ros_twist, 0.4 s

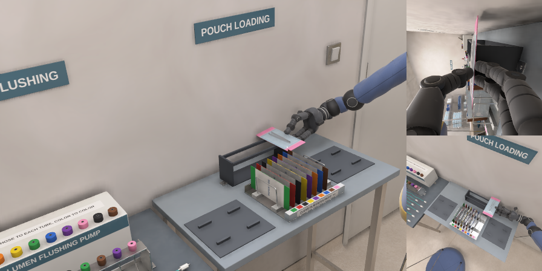R 717 -440 107, 29 95 -14, -5 -13 -99, 0, tips 0 -12 176, 15 10 178, -15 10 178. Base. Camera 21 936 859, 57 -69 -44, -79 -61 -6

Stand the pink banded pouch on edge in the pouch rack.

twist: {linear: {x: -0.009, y: 0.006, z: 0.069}, angular: {x: -0.19, y: 0.13, z: -0.02}}
gripper: {position: 0.000}
thumb: {thumb_x: 0.000, thumb_y: 0.000, thumb_z: 0.000}
index: {index_x: 0.000, index_y: -0.002, index_z: 0.000}
middle: {middle_x: 0.000, middle_y: 0.000, middle_z: 0.000}
cmd_vel: {linear: {x: 0.000, y: 0.000}, angular: {z: 0.000}}
